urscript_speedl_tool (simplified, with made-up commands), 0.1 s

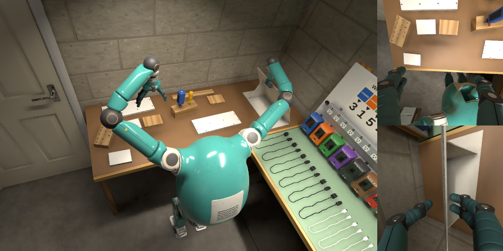R 747 966 1260, 48 86 18, -80 51 -31, 32, tips 0 -23 145, 12 26 146, -12 26 146. L -93 840 845, 0 100 0, 94 0 35, 126, tips 0 75 145, 12 -74 147, -12 -74 147. Base. Camera 1234, 9 77 64, 99 -12 0

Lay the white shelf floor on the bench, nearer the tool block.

right: speedl(in_tool([-0.001, 0.002, -0.092, 0.00, 0.00, 0.00]), a=5)
right: rq_move(193)
right: set_thumb([0.000, 0.000, 0.000])
right: set_index([0.000, 0.000, 0.000])
right: set_middle([0.000, 0.000, 0.000])
left: speedl(in_tool([0.000, 0.000, 0.000, 0.00, 0.00, 0.00]), a=5)
left: rq_move(0)
left: set_thumb([0.000, 0.000, 0.000])
left: set_index([0.000, 0.000, 0.000])
left: set_middle([0.000, 0.000, 0.000])
set_base([0.000, 0.000, 0.00])
